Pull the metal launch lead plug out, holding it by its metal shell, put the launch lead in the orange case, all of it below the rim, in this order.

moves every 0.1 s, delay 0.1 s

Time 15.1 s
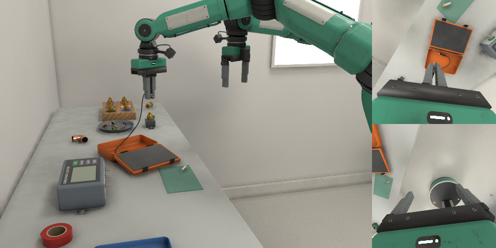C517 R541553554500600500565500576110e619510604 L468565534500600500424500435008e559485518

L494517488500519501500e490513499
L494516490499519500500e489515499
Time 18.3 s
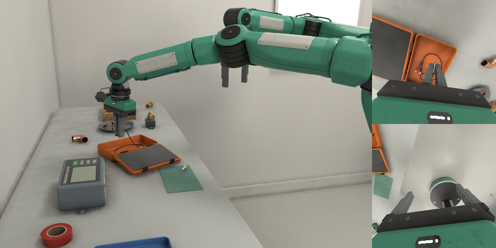C517 R541553554500600500565500576110e619510604 L442596532493600504424492565008e535518507

L501501499500503501500
L500503499500507501500
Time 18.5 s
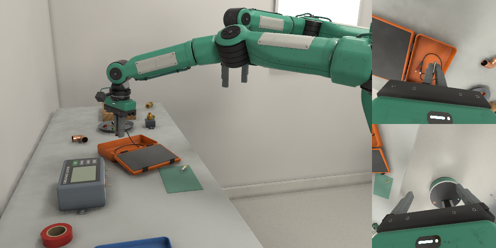C517 R541553554500600500565500576110e619510604 L442596532492600504424492565008e535518507

L498507499500511502500
L497509498499514503500
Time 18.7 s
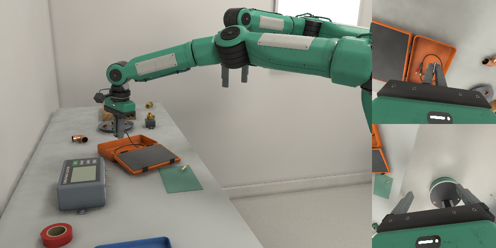C517 R541553554500600500565500576110e619510604 L442597531492600504427491568008e535518507

L497511498499516504500e499515499
L497510498500516504500
